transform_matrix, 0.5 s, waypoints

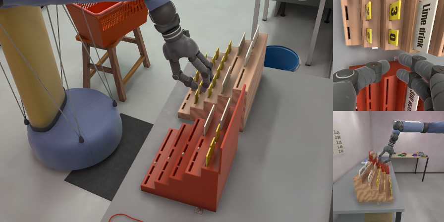R 808 -616 181, 38 -7 -92, 90 -18 39, 13, tips 0 -9 176, 15 26 178, -15 26 178. Base. Camera 937 -1644 1054, -16 71 -69, 98 18 -4
matrix: 0.196 0.902 0.385 0.808 0.981 -0.183 -0.071 -0.616 0.007 0.391 -0.920 0.181; gripper: 0.013; thumb: 0.000 -0.009 0.176; index: 0.015 0.026 0.178; middle: -0.015 0.026 0.178
base: 0.000 0.000 0.000

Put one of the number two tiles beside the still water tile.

matrix: 0.210 0.893 0.398 0.799 0.977 -0.206 -0.054 -0.520 0.033 0.400 -0.916 0.137; index: 0.015 0.026 0.179; middle: -0.015 0.026 0.179
